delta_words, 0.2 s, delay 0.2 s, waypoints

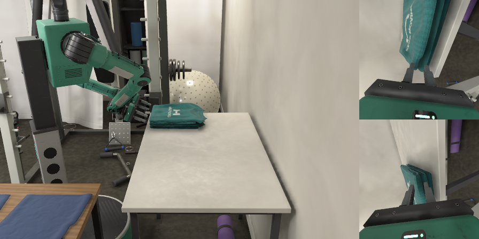R -238 789 1890, 91 41 -1, -41 91 1, 26. L -233 791 2103, 91 41 -1, -41 91 -1, 26. Base. Camera 1657, -1 39 92, 100 2 0

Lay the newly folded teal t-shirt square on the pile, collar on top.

R left 14 up 11 tipleft 1 open 3 L left 15 up 11 tipaway 0 open 3 B500500500
